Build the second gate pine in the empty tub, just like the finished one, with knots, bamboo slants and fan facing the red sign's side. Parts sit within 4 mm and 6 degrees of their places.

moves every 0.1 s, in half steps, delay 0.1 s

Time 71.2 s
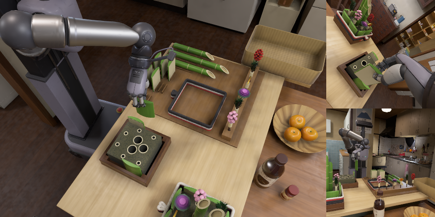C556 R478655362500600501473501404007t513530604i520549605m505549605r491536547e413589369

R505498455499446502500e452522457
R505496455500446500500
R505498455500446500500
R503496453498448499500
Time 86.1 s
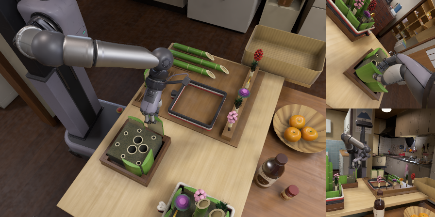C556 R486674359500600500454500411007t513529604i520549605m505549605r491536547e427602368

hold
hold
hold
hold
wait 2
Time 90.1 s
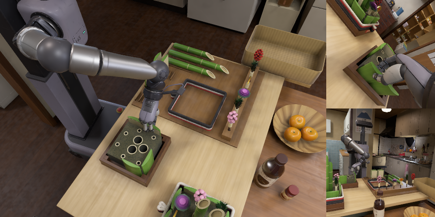C556 R483686358499600497459497409008t513529604i520550605m505549605r491536547e429606367

Rt500497500i500503500m500503500
Rt500497500i500503500m500503500
R500498503
Ri500502500m500503500r500499503
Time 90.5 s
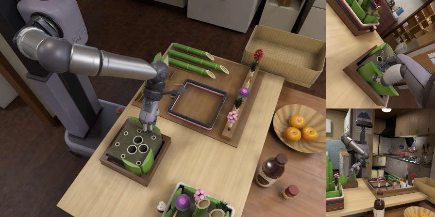C556 R483686358499600497459497409015t513525604i520553605m505552605r491536547e429606367

R500494503t500499500r500498505
R499472504500508500500r500498505
R499450509501516498500r500499505
R496442527501530498500r500499504
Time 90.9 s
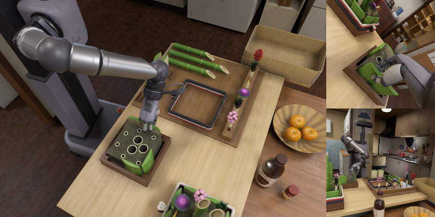C556 R483684358499600498457497410018t513524604i520555605m505555605r491534552e429606367

R494452547500540500500
R494468564500546500500t500499500
R493484576500550500500
R493492580500550500500
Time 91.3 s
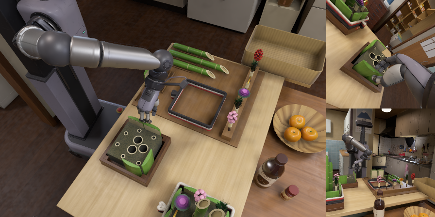C556 R482678365499600498440498420018t513524604i520555605m505555605r491534555e430604370

R491496582500552500500
R491496582500552500500
R490498584502552501500
R491498582503552500500
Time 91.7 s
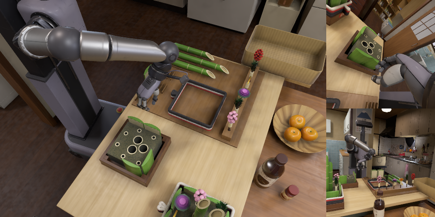C556 R481677377499600499421498439019t513523604i520555605m505555605r491534555e434604374

R490498584503552500500
R491498582501552498500
R491498582500552500500
R491498582500550500500
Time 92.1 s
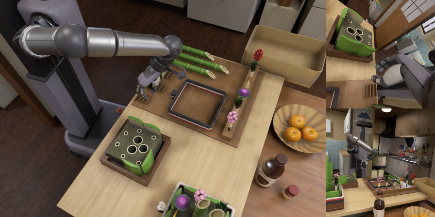C556 R480677389499600500407499463019t513523604i520555605m505555605r491534555e438605378

R491498582500550500500
R491498582501552498500
R491498582501552498500
R490498584500552500500
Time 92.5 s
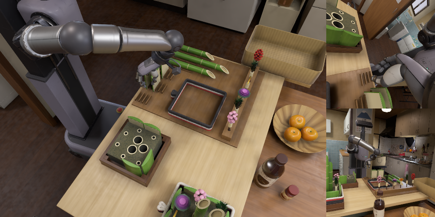C556 R479677401499600500401499489019t513523604i520555605m505555605r491534555e440606381

R490498584500552500500
R489498582500552500500
R490500581501552498500e503506500
R490504581501552498500e503514492
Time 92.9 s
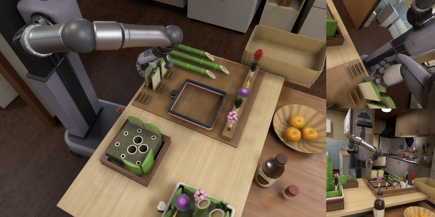C556 R478677414500600500401500517019t513523604i520555605m505555605r491534555e441605383

R492510577501550498500e503524485
R492524563500542500500e507536483
R494534547500532500500e508542481
R496530527
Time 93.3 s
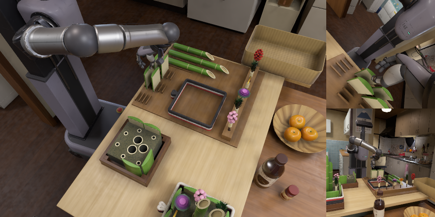C556 R477679425500600500409500541019t513523604i520555605m505555605r491534555e442608382

R498518513
hold
hold
hold
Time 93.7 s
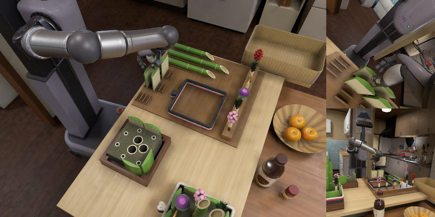C556 R477682427500600500411500546019t513523604i520555605m505555605r491534555e443612380

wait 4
R498510503500502500500
R498520503
R498530503
R498532503502502501500
R499524502
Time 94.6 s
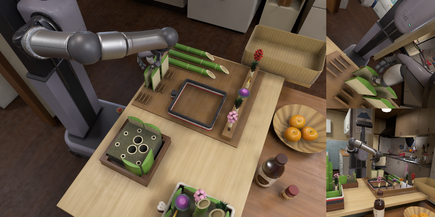C556 R477685427500600500412500547019t513523604i520555605m505555605r491534555e443613380

hold
hold
Rt500503500i500496500m500496500
Rt500504500i500495500m500495500
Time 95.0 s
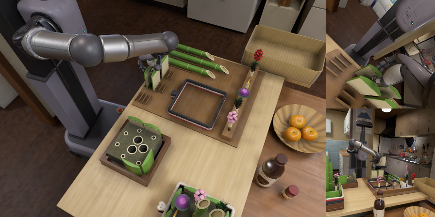C556 R476688427500600501412499547019t513523604i520555605m505555605r491534555e444615380

Ri500495500
Rt500503500i500496500m500496500
Rt500503500
Rt500501500
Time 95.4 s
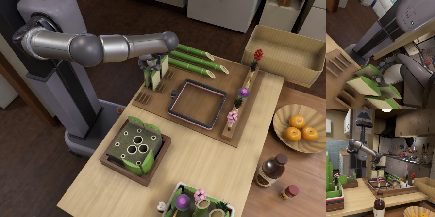C556 R476688427500600501412499547010t513527604i520550605m505550605r491534555e444615380

Rt500504499i499497499m500498499
Rt501510497i498495498m500496498r500500498
R499494502t501515495i498493497m499494497
R499466502r500500497
R499430502i499492497m499493497e487478491
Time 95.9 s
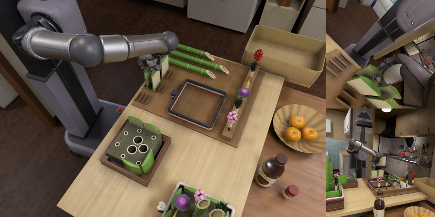C556 R476687427500600501412499547007t512529604i519548605m505548605r491534553e444615380

R499392502r500500498e479468488
R498368499498498499500m500493497r500500498e475458490
R496360492498490499500t502514495r500500498e475454494
R492366477498480499500e474450499
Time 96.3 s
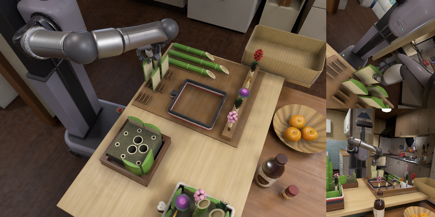C556 R477672427500600501412500547006t512529604i520548605m505548605r491534551e441611378

R483394451499466502500r500501498e474464489
R475428424499456502500e467472477
R471460402499450502500e463482466
R468480389500448500500r500501498e458488459
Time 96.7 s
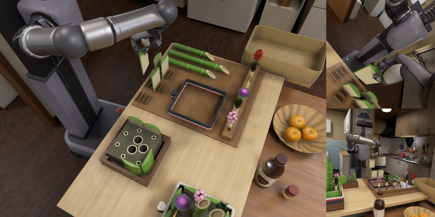C556 R474656419500600500405500531006t513529604i520548605m505548605r491535549e437605377

R466492385500446500500
R464496384500446500500e451492456
R464498384499446502500e445478467
R464498384497446500500e440462477
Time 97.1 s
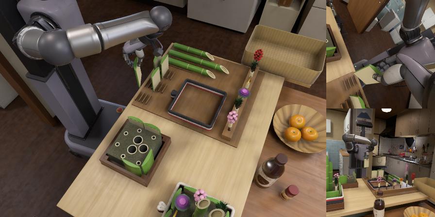C556 R469655402500600501400500503006t513529604i520548605m505548605r491535547e430603370

R464496384497446500500e436450487
R464496384500446500500e434446493
R464496384500446500500e432448496
R464498384500446500500e432450499
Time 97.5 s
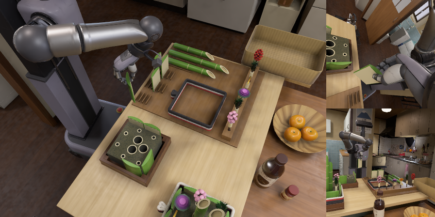C556 R464655384500600501403500475006t513529604i520548605m505548605r491535547e420597367

R464496384499446502500e433452505
R464496384499446502500e432456506
R464496384497446500500e430472492
R464496384498446499500e426492477
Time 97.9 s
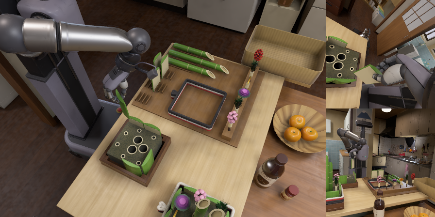C556 R458655365500600501414500449006t513529604i520548605m505548605r491535547e410590367

R466496385498446499500
R466498385500446500500
R467504387499444502500
R467514391499446502500e420548454
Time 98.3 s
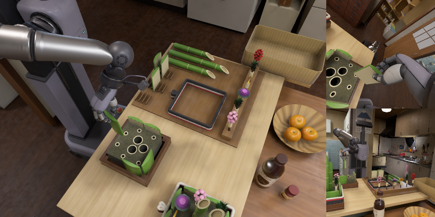C556 R453654347500600501432501427006t513529604i520548605m505548605r491535547e398589363

R474542408497454500500e435556454
R479570432498466499500
R487582459498478499500
R494578481
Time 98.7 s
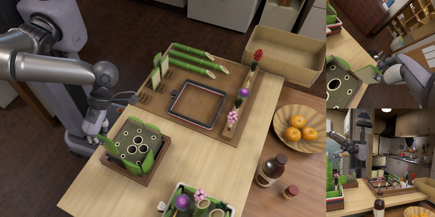C556 R449661333500600501451501413006t513529604i520548605m505548605r491535547e388597356

R498554496
hold
hold
hold
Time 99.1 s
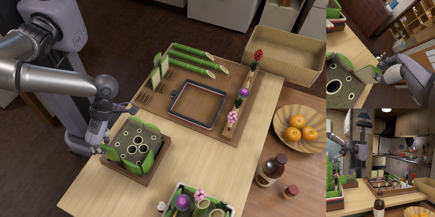C556 R448670332500600500454500411006t513529604i520548605m505548605r491535547e387601354

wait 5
R502500501
R503506502499502502500
R506510502
R508512503498502503500
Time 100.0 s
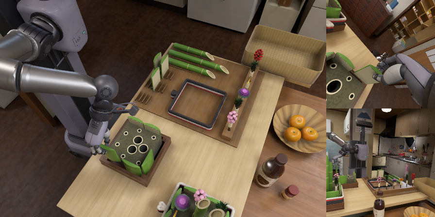C556 R448670331500600500454500411006t513529604i520548605m505548605r491535547e388601354

R509512504498502503500
R508512503
R505510503497502500500
R503512502
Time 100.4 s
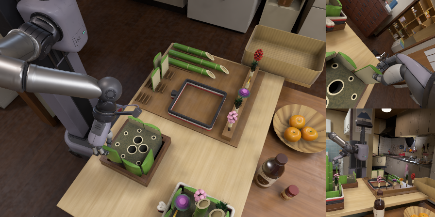C556 R449672332499600499453499412006t513529604i520548605m505548605r491535547e391601354

R502510504
R502512504
R502512504
R502512504
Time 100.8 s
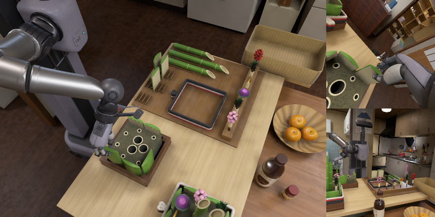C556 R450674332499600499452498412006t513529604i520548605m505548605r491535547e392601354

R502510504
R502510504
R502510504
R500512503
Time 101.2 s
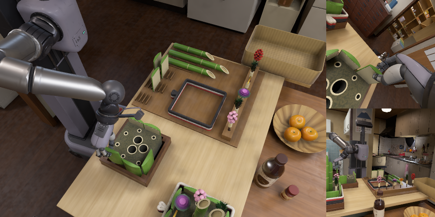C556 R450676332499600499452498412006t513529604i520548605m505548605r491535547e393602354

R500512503
R500512503
R500514503
R500514503
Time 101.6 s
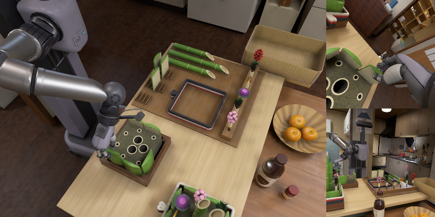C556 R450679332499600498452498412006t513529604i520548605m505548605r491535547e394602354

R500514503
R499512502t500514495i499493498r500501500
R499512502
R499512502
